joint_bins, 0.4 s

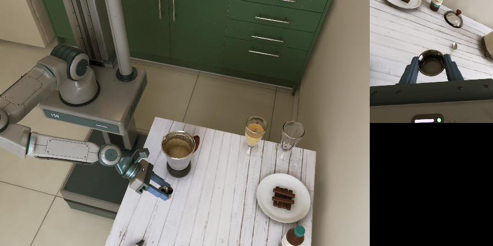R joints 14 77 73 124 33 -25 41, 386 456 165, 10 84 -53, 89 16 42, 45. Torso joints 545. Camera 862 646 1259, -57 -15 -81, -26 97 0

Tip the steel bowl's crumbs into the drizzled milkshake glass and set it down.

138 157 109 108 152 151 149 82 128
